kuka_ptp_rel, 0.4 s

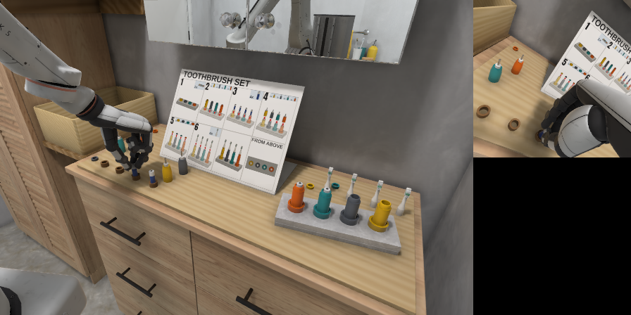R joints -3 1 136 -70 28 84, 541 -33 70, 1 0 -100, 84 -54 1, 3, tips 21 52 177, 34 77 178, 9 76 178, -14 57 87, -30 57 78. Torso joints 520. Camera -77 -392 455, 87 9 -49, 11 -99 2

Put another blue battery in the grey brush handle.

PTP_REL {A1 0.05, A2 -3.28, A3 -1.05, A4 7.36, A5 2.57, A6 -9.56}
GRIP(0.0)
SET_thumb({thumb_x -0.3, thumb_y 1.1, thumb_z -0.5})
SET_ring({ring_x -0.8, ring_y 2.1, ring_z -2.1})
SET_little({little_x -0.8, little_y 0.9, little_z -1.1})
